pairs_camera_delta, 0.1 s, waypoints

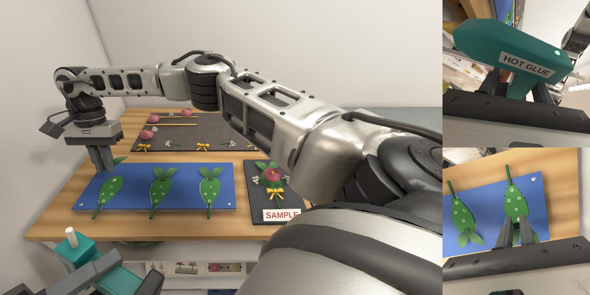R -301 52 474, 0 90 43, -100 0 -1, 13. L -151 176 260, 68 -32 66, 12 -84 -53, 53. Base. Head -46 40. Camera 1282, 0 -77 -64

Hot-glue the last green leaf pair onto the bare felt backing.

R: position x=+0 y=+12 z=+12 rotation rx=-0.1 ry=+0.3 rz=+0.4 grip=-3 | L: position x=+0 y=+0 z=+0 grip=-1
